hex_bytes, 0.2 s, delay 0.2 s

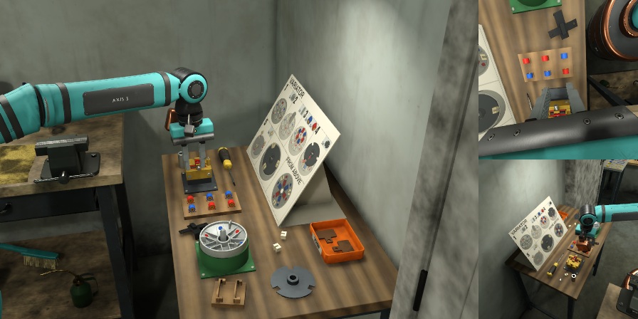R -136 699 1162, 3 100 -9, -96 1 -29, 32. Camera 826, -1 51 86, 100 2 0

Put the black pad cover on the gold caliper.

9548AF8ED816897759B66
